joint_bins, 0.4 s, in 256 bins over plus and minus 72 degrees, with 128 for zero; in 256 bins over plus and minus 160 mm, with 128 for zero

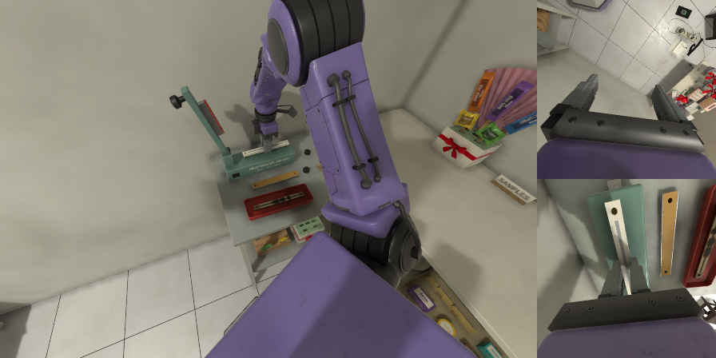R joints 144 5 -25 99 29 -55 -85, 486 -425 93, 0 0 -100, -92 40 0, 17. L joints 158 -14 -40 93 53 -95 -12, 459 401 302, 0 0 -100, 0 100 0, 94. Torso joints 673. Head -45 52. Camera 103 -53 582, 43 -43 -79, -71 -71 0

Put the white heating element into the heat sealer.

125 128 128 128 130 131 125 25 128 128 128 128 128 128 128 255 128 128 128
